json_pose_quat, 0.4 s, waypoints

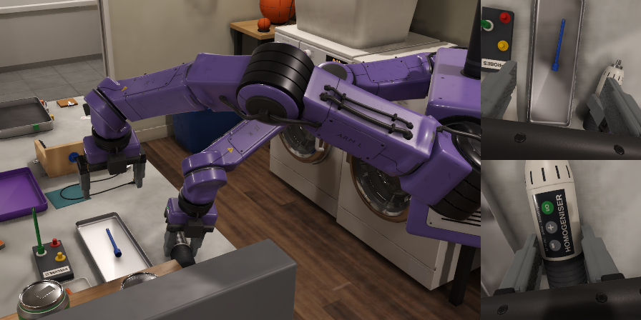R 566 144 29, 30 -6 -95, -78 -58 -21, 45. L 689 186 180, 25 -25 -94, -70 -71 0, 94. Camera 130 1002 722, 30 -84 -45, -94 -34 1
{"right": {"position": [0.566, 0.144, 0.029], "rotation": [0.044, -0.877, 0.455, -0.149], "gripper": 0.045}, "left": {"position": [0.689, 0.186, 0.180], "rotation": [0.068, 0.911, -0.373, 0.163], "gripper": 0.094}}

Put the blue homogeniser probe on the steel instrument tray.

{"right": {"position": [0.566, 0.143, 0.029], "rotation": [0.045, -0.877, 0.454, -0.150], "gripper": 0.070}}
